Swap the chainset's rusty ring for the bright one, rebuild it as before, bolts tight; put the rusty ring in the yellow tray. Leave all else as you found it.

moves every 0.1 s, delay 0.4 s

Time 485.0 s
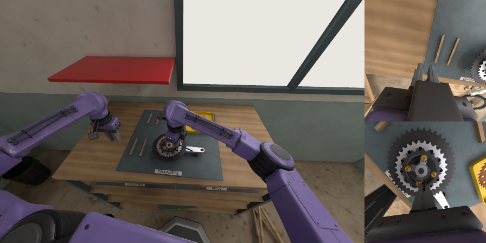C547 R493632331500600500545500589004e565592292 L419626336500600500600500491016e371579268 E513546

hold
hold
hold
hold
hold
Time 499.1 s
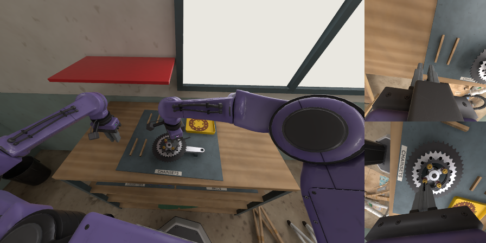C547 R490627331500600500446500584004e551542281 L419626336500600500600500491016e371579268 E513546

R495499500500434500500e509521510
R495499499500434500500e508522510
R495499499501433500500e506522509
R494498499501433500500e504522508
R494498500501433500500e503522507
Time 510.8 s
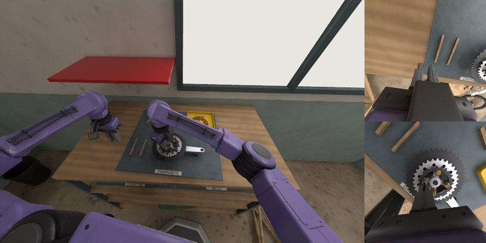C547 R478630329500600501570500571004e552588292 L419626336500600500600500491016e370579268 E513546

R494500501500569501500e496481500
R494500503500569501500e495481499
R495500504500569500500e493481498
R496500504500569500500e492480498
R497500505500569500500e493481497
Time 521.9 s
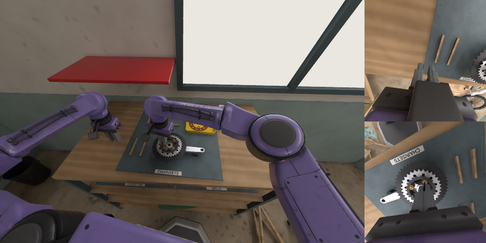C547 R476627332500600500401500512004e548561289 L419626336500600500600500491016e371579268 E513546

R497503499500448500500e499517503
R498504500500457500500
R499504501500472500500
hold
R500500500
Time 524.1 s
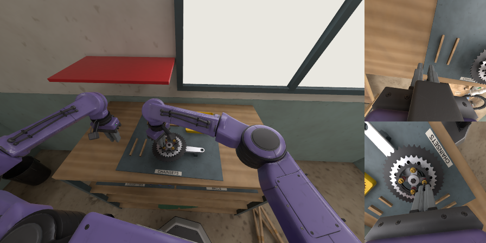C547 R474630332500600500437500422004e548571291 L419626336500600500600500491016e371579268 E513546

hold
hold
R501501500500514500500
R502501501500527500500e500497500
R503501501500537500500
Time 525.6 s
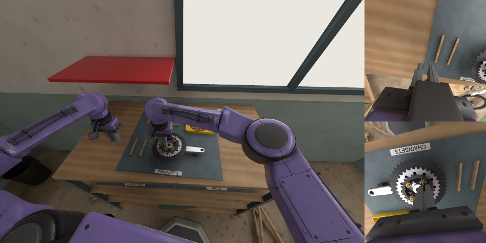C547 R477630333499600500400499507004e548564290 L419626336500600500600500491016e371579268 E513546

R503501499500536500500e500489497
R503501498500539499500
R503501498499539499500e498492497
R503501498499537500500
R502501498500526500500
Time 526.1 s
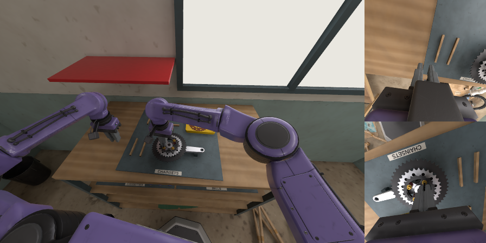C547 R477630333499600501405499532004e548561289 L419626336500600500600500491016e371579268 E513546

R501501499500514500500
hold
hold
hold
R501501499500511501500
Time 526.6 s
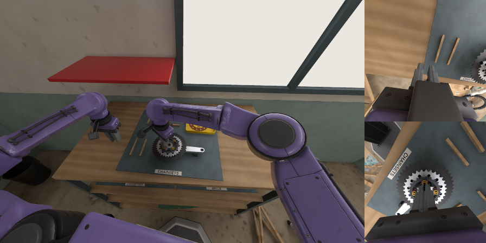C547 R478630333500600501429500570004e547557288 L419626336500600500600500491016e371579268 E513546

R502501498500521501500
R502501498499528501500e499492497
R502501498499530500500
R502501497499530500500
R502500497500529500500e498492496
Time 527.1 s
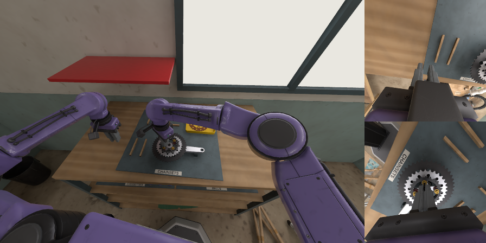C547 R478630333500600501434499575004e547557288 L419626336500600500600500491016e371579268 E513546

R501500498500521500500
hold
hold
hold
R501500500500495501500
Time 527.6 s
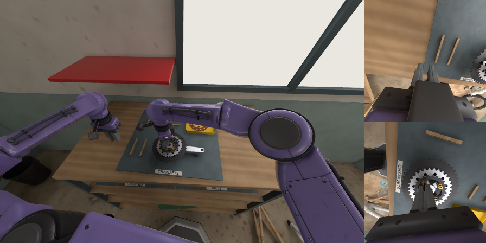C547 R479630331500600501473499596004e546552286 L419626336500600500600500491016e371579268 E513546

R500499501500488501500
R500496501500488500500
R500493500500493500500
R500491500
R501491500500496500500
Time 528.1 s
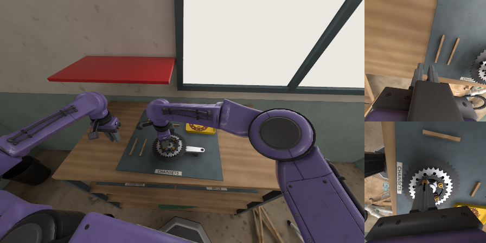C547 R479630332500600500470499595004e546552286 L419626336500600500600500491016e371579268 E513546

R502494501500477500500e507506504
R504497502500455500500e511513508
R505499503500439500500e514519510
R506499504500434500500e513519509
R506499504500433500500e512520508
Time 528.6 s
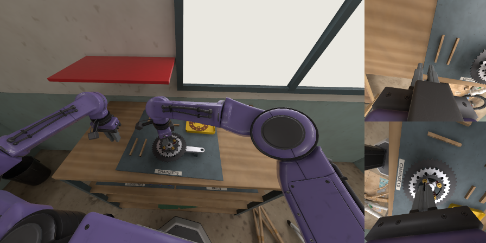C547 R479627332500600500457500590004e547552286 L419626336500600500600500491016e371579268 E513546

R506499504500433500500e511520507
R507499504500433499500e510520506
R507499504501433499500e510519505
R507498504501433500500e509520505
R506498504500433500500e507520504
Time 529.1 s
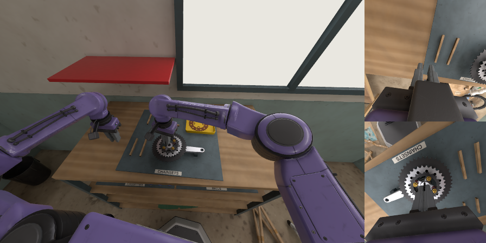C547 R481627333499600500401499513004e553561290 L419626336500600500600500491016e371579268 E513546

R506498504500433500500e505520504
R507499504500433499500e504520503
R507499504501433500500e505521503
R507499504500433500500e505519501
R506499503500433500500e503519501
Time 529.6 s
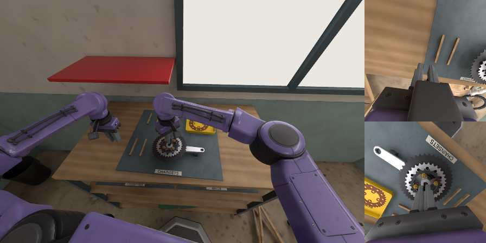C547 R484626335500600500438500421004e557570292 L419626336500600500600500491016e371579268 E513546

R506500503500433499500e502519501
R505500503501433500500e502518500
R505500503501433500500e500519500
R506500504501433500500e501519499
R506501503500433500500e498519499
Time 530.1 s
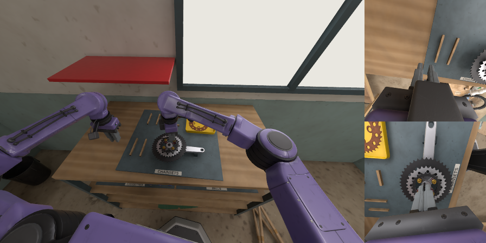C547 R487625337500600500536500407004e558579293 L419626336500600500600500491016e371579268 E513546

R505502503500433500500e498519498
R504502503500433500500e495519498
R503503502501433500500e495519498
R503503502501434500500e499512498
R503505501501440500500
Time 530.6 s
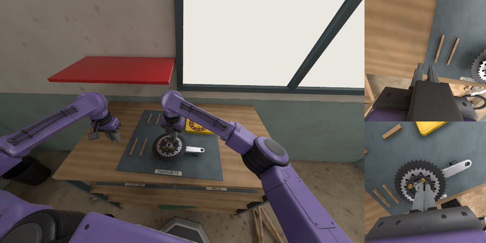C547 R490626339500600500599500484004e558587292 L419626336500600500600500491016e371579268 E513546

R502505501500449500500
R501505500500467500500
R500502500500484500500
hold
R501500500
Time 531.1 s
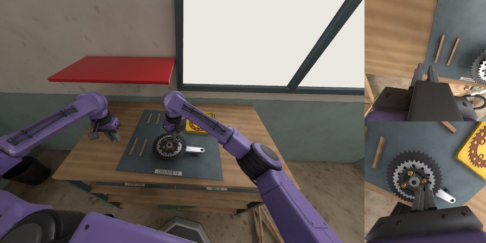C547 R491627339499600500570500572004e557593292 L419626336500600500600500491016e371579268 E513546

hold
hold
hold
R500501500
R499502500
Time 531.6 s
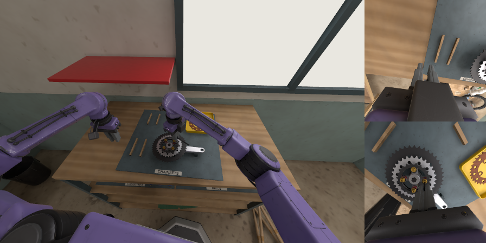C547 R491628339499600500559500581004e557594291 L419626336500600500600500491016e371579268 E513546

R499503500
R500504500
R500504500
R500504500
R500503500500504500500e498504499
R499502500500512500500
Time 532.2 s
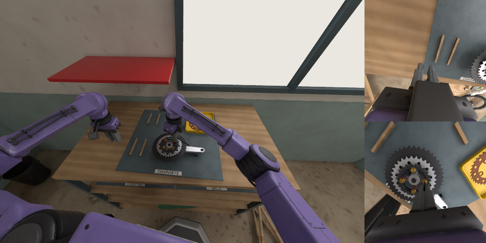C547 R491629340499600500559500581004e557594291 L419626336500600500600500491016e371579268 E513546

R498501499500531500500
R497501498500549500500e503489503
R495501498500562500500
R495501498500566500500e501486503
R494501500500567500500e499486502
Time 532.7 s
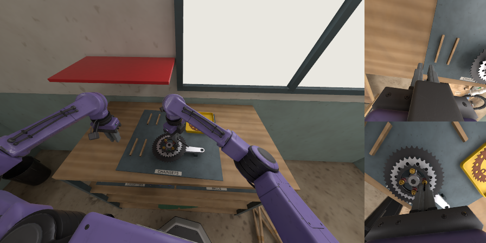C547 R490630339500600500571500571004e557595291 L419626336500600500600500491016e371579268 E513546

R494501501500567500500e498487501
R495501502500567500500e498484501
R495501503500567500500e497482501
R496501504500567500500e495484501
R496501505500567500500e495484500
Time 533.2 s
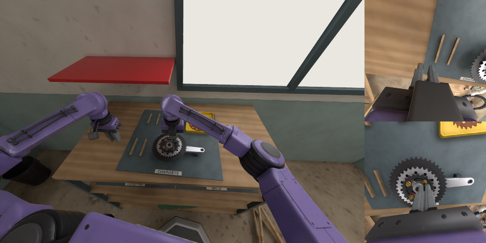C547 R488630339500600500598500480004e557588293 L419626336500600500600500491016e371579268 E513546

R498501505500567501500e496486501
R499501506500567501500e497485500
R500501506500567500500e496484499
R501501506500567500500e497486499
R502501506500566500500e497486499
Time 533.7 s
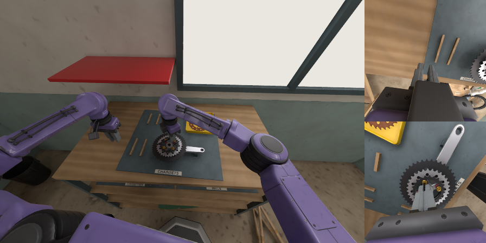C547 R486630340500600500532500405004e555581293 L419626336500600500600500491016e371579268 E513546

R503501505500566500500e499484498
R504501504500567500500e500484498
R505501503500567500500e502485498
R505501502500567500500e501485498
R506501501500567500500e501484498
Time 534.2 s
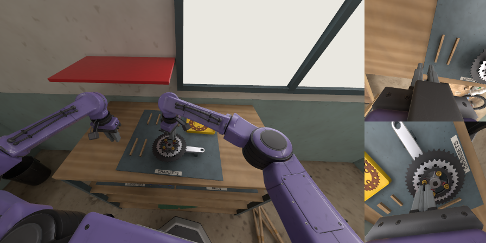C547 R487630343500600500435500424004e554573292 L419626336500600500600500491016e371579268 E513546

R506501500500567500500e501482497
R506501499500567500500e501483497
R505501498500566500500e500482496
R504501497500563500500e499483496
R503501498500544500500
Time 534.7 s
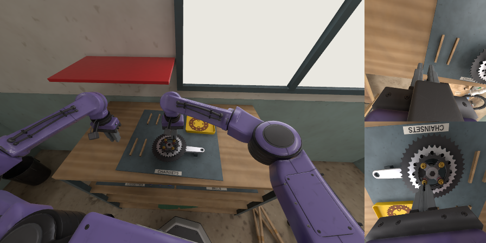C547 R489630344500600500402499518004e555566291 L419626336500600500600500491016e371579268 E513546

hold
hold
R500501500500501500500
hold
hold
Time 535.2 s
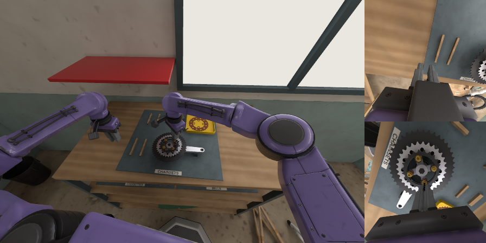C547 R491630343500600501442499582004e555560290 L419626336500600500600500491016e371579268 E513546

R500500501500494500500
R499499501500490500500
R500496501500491500500
R500493501
R500491500
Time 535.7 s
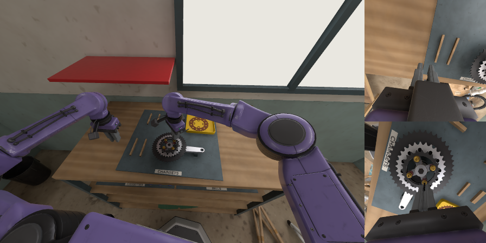C547 R491630343500600500444499583004e555560290 L419626336500600500600500491016e371579268 E513546

R500491500500496500500
R498494499500479500500
R497497499500460500500e503511503
R496499499500447500500
R496499499500443499500e501517504
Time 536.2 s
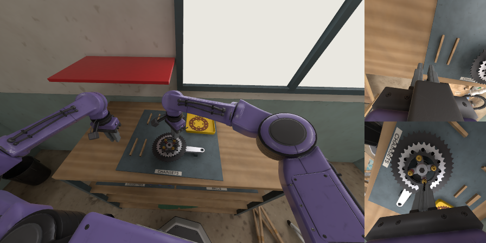C547 R491628343500600500437500577004e555559290 L419626336500600500600500491016e371579268 E513546

R495499499501442499500e500517504
R494500499500441500500e499517503
R495500499500441500500e499516503
R496501499500441500500e500516502
R496501499501442500500e500516502
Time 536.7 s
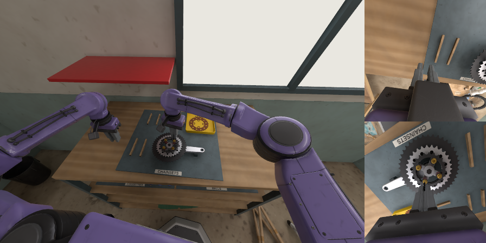C547 R489627342500600500401500514004e555565291 L419626336500600500600500491016e371579268 E513546

R497502499501443500500e498516503
R497503499500448499500
R498504499500456499500
R499504499500472500500
hold
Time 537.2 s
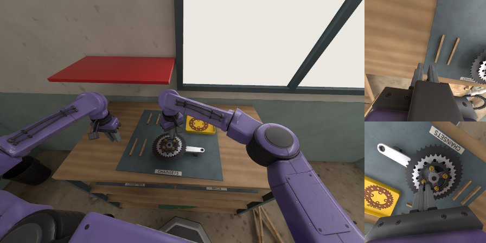C547 R487627342499600500428500431004e555572292 L419626336500600500600500491016e371579268 E513546

hold
hold
R500500500500500500500
hold
hold
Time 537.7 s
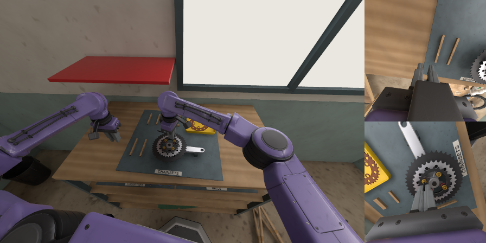C547 R486629342500600500462500408004e555575292 L419626336500600500600500491016e371579268 E513546

hold
R501500500
R501501501
R500503501
R500504500
R500504499
R500504500
R501503500500505500500
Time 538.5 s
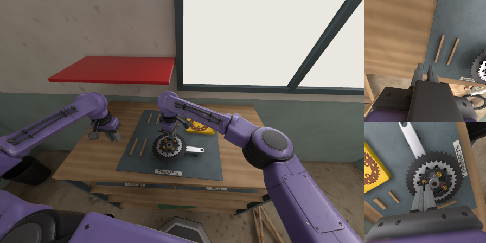C547 R487629342500600500462500408004e554575292 L419626336500600500600500491016e371579268 E513546

R501502501500511500500e500502500
R501500502500522500500
R502500502500530500500
R501500502500525500500
R501500501
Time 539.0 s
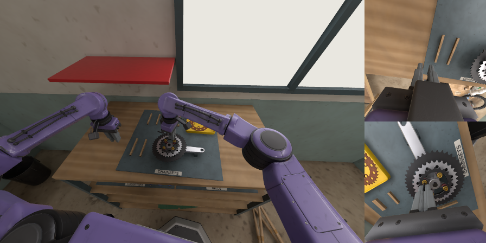C547 R486630342500600500460500408004e554576292 L419626336500600500600500491016e371579268 E513546

hold
hold
hold
R501500501500513500500e502500499
R502500502500526500500
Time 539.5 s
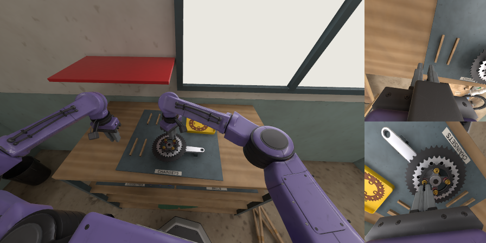C547 R487630343500600500433500426004e554573292 L419626336500600500600500491016e371579268 E513546

R503500502500535500500
R503500502500537500500e501493499
R503500501501537500500
R503500501500534500500
R502500501500524500500
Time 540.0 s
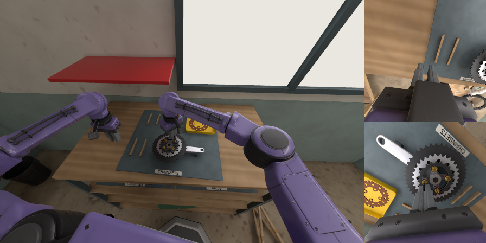C547 R487630343500600500416500445004e554572292 L419626336500600500600500491016e371579268 E513546

hold
hold
hold
hold
R501500500500513500500
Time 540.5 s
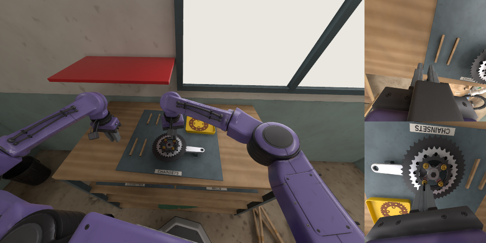C547 R488630344500600500401500486004e554569292 L419626336500600500600500491016e371579268 E513546

R503500500500527500500e502494499
R503500500500537500500
R504500500500539500500e502493499
R503500499500539500500e502491498
R503500499500537500500
R502500499500526500500
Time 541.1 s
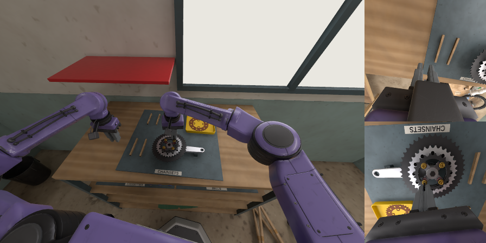C547 R489630344500600500400500506004e555567291 L419626336500600500600500491016e371579268 E513546

hold
hold
hold
hold
R501500500500514500500
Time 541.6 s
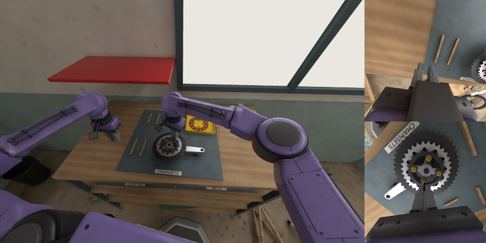C547 R490630343500600500416500555004e555564291 L419626336500600500600500491016e371579268 E513546

R502500499500527500500e500494499
R502500498500537500500
R502500498500539500500
R502500497500540500500e498489497
R502500497500538500500
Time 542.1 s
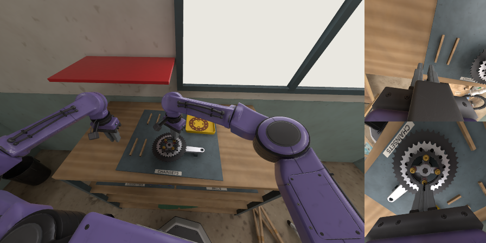C547 R490630343500600500426500567004e555562291 L419626336500600500600500491016e371579268 E513546

R501500498500526500500
R501500499500514501500
hold
hold
hold
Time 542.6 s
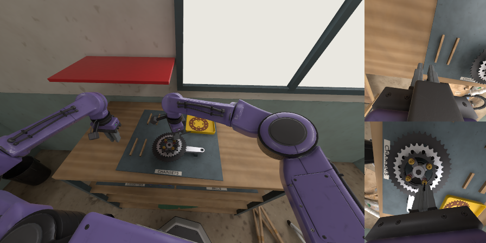C547 R491630342501600500472500596004e554558289 L419626336500600500600500491016e371579268 E513546

R500499501499496501500
R500499501500492501500
R500496501500493501500
R500492501
R500490501
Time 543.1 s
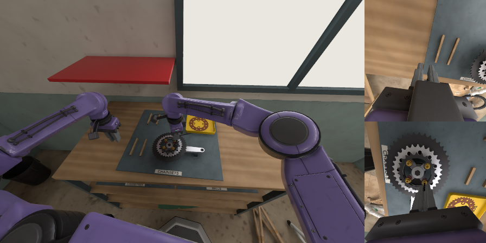C547 R491630342500600500474500597004e554557289 L419626336500600500600500491016e371579268 E513546

R500491500500496499500
R498495499500479499500e501506502
R497498500500460500500e504513504
R496500500500447500500
R496500501500442500500e501517505
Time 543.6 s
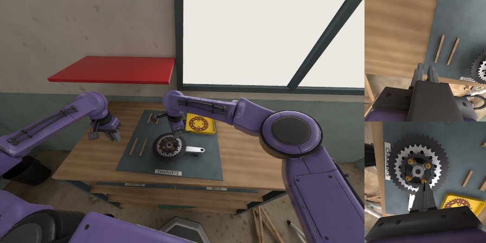C547 R491627342500600500467500595004e555556289 L419626336500600500600500491016e371579268 E513546

R495499500500441500500e501517504
R495499500500441500500e499519505
R495500501501442500500e498516504
R495501501501442500500e498516503
R496501500501441500500e498515503
